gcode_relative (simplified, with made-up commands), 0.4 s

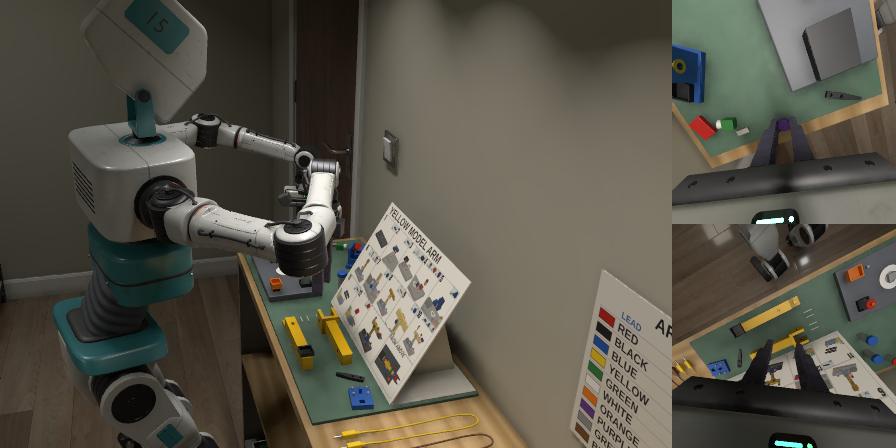R 359 -291 956, 0 0 -100, 76 65 0, 40. L 572 148 829, 0 0 -100, -88 48 0, 21. Base. Camera -361 -1463 1706, 50 77 -40, 85 -53 3

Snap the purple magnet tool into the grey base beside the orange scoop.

T2 G91 G1 X-8.9 Y-7.8 Z29.1 A0.0 B0.0 C0.0 S9.9
